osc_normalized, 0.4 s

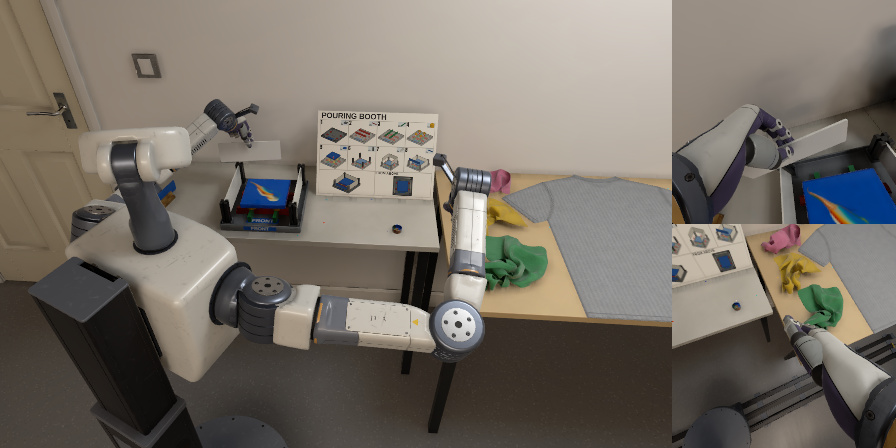R 541 -391 1054, -24 48 -84, 85 -31 -42, 28, tips 55 104 74, 26 140 101, 4 153 102, -18 145 98, -40 123 85. L 745 344 1000, 23 -15 -96, -80 -59 -9, 0, tips 15 -40 124, 24 -54 125, 7 -54 125, -10 -42 56, -22 -42 51. Base. Camera -362 -614 1846, 67 37 -65, 48 -88 -1

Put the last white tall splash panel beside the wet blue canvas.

[0.000, 0.000, 0.000, 0.000, 0.000, 0.000, 0.41, 0.000, 0.000, 0.000, 0.000, 0.000, 0.000, 0.000, 0.000, 0.000, 0.000, 0.000, 0.000, 0.000, 0.000, 0.000, 0.203, -0.255, -0.087, -0.002, -0.010, -0.236, 1.00, 0.000, 0.000, 0.000, 0.000, 0.000, 0.000, 0.000, 0.000, 0.000, 0.000, 0.000, 0.000, 0.000, 0.000, 0.000, 0.000, 0.000, 0.000]
